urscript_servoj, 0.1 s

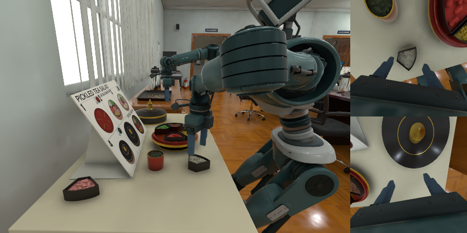R joints 110 38 -118 81 -71 78 19, 538 -244 143, -1 1 -100, 31 -95 -1, 76. L joints 101 61 -113 137 -96 77 -126, 309 212 79, 0 0 -100, -38 -93 0, 76. Torso joints 337. Base. Camera 267 783 359, 20 -94 -29, -98 -21 1
servoj([1.9153, 0.6655, -2.0634, 1.4065, -1.2389, 1.3578, 0.3231]) # right
rq_move(78) # right
servoj([1.7602, 1.0583, -1.9662, 2.3843, -1.6782, 1.3439, -2.2078]) # left
rq_move(78) # left
set_torso([0.337])
set_base([0.000, 0.000, 0.0000])

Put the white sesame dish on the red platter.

servoj([1.7517, 1.0654, -1.9732, 2.3870, -1.6910, 1.3419, -2.2156]) # left
set_base([0.000, 0.000, 0.0001])
